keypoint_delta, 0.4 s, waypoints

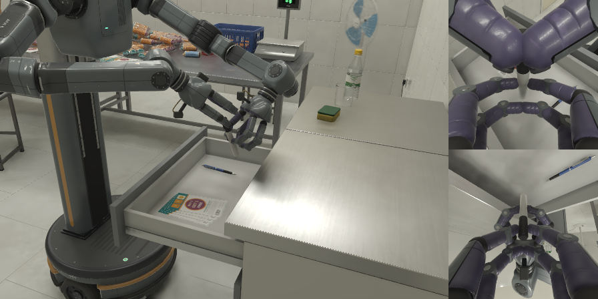R 24 419 1092, 75 62 23, -41 15 90, 11, tips 22 -15 175, 22 16 175, -22 7 172, -22 -7 172. L 47 519 1088, -52 78 -36, -41 15 90, 11, tips 22 14 156, 22 -16 156, -22 -7 152, -22 7 152. Camera 670, 1 44 90, 100 -3 0

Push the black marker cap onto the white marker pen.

R497492500495502510504498489t500513495i500483493m500491496r500509496 L500498500504498489495501509t500489493i500520488m500509495r500491494
